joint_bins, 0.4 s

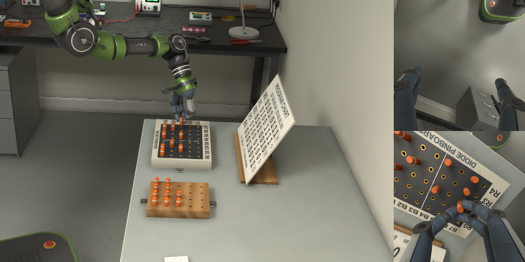R joints -11 19 63 -40 -83 -85, 576 -195 79, 0 0 -100, -21 98 0, 0, tips 0 -9 145, 12 11 146, -12 2 143. L joints 41 33 51 -27 -113 -45, 443 594 138, 0 0 -100, -100 0 0, 126, tips 0 75 145, 12 -74 147, -12 -74 147. Torso joints 845. Base. Camera -85 -1660 895, 39 79 -47, 91 -41 5

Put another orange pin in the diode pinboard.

129 134 108 126 140 136 0 128 128 128 128 128 128 128 128 128 128 129 127 128 128 129 255 128 128 128 128 128 128 128 128 128 128 128 128 128
